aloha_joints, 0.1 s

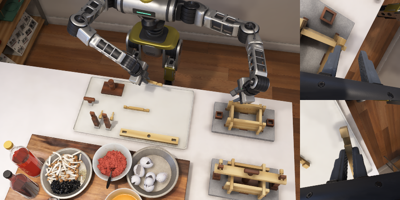R joints 106 7 -113 92 -52 58 -11, 356 79 107, -26 28 -92, -94 12 31, 11. L joints 106 78 -105 66 -71 108 -77, 361 524 159, -20 -33 -92, -89 -34 31, 34. Torso joints 483. Base. Camera 1197 418 1432, -48 -19 -86, -30 95 -4
[1.855, 1.370, -1.828, 1.153, -1.232, 1.882, -1.340, 0.31, 1.851, 0.123, -1.972, 1.604, -0.907, 1.011, -0.201, 0.10, 0.483, 0.000, 0.000, 0.000]

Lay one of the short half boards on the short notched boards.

[1.812, 1.331, -1.822, 1.094, -1.095, 1.932, -1.231, 0.31, 1.789, 0.141, -1.921, 1.556, -0.829, 0.989, -0.176, 0.00, 0.483, 0.000, 0.000, 0.000]
